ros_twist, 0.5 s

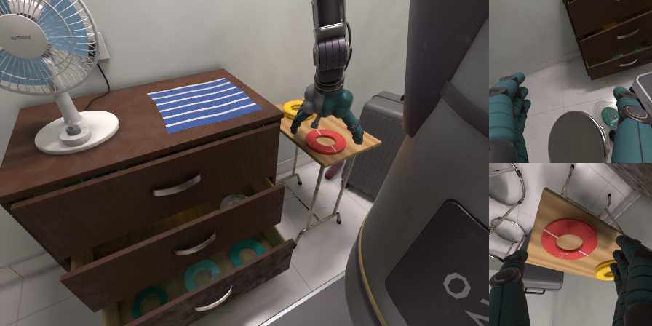R -303 -601 686, -37 -20 -91, 49 -87 -1, 202, tips 0 -119 232, 37 116 235, 0 116 235, -37 116 235. L 692 -7 781, 10 -84 -54, -93 12 -35, 202, tips 0 120 232, 37 -117 234, 0 -117 234, -37 -117 234. Camera 345 -39 1202, -35 -68 -64, -88 47 -2

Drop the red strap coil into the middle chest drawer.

right_twist: {linear: {x: -0.002, y: 0.000, z: -0.007}, angular: {x: -0.02, y: -0.01, z: -0.01}}
right_gripper: {position: 0.202}
right_thumb: {thumb_x: 0.000, thumb_y: 0.000, thumb_z: 0.000}
right_index: {index_x: 0.000, index_y: 0.000, index_z: 0.000}
right_middle: {middle_x: 0.000, middle_y: 0.000, middle_z: 0.000}
right_ring: {ring_x: 0.000, ring_y: 0.000, ring_z: 0.000}
left_twist: {linear: {x: 0.000, y: -0.001, z: 0.000}, angular: {x: 0.00, y: 0.00, z: 0.00}}
left_gripper: {position: 0.202}
left_thumb: {thumb_x: 0.000, thumb_y: 0.000, thumb_z: 0.000}
left_index: {index_x: 0.000, index_y: 0.000, index_z: 0.000}
left_middle: {middle_x: 0.000, middle_y: 0.000, middle_z: 0.000}
left_ring: {ring_x: 0.000, ring_y: 0.000, ring_z: 0.000}
